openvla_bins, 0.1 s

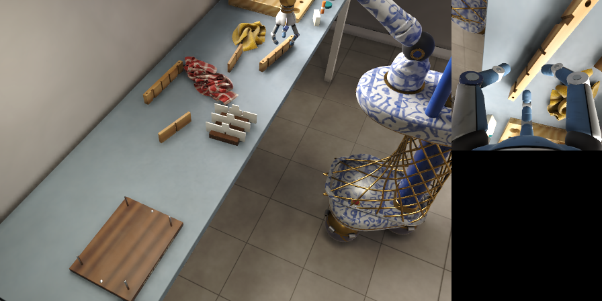R 267 -508 1938, 2 66 75, -81 -42 40, 59, tips 0 -40 146, 31 18 146, -31 18 146. Base. Camera 1232, -1 -65 -76

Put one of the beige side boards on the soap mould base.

123 128 129 127 129 129 117 128 128 128 128 128 128 128 128 128 128 128 128
